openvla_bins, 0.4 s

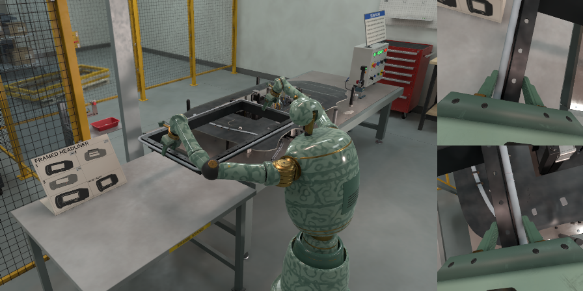R 318 -254 2372, -34 65 68, 68 -33 65, 50. L -255 30 1804, -33 66 67, 68 -33 66, 50. Base. Camera 1872, 0 -90 -44

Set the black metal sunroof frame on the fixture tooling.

128 128 128 128 128 128 94 128 128 128 128 128 128 93 129 70 128
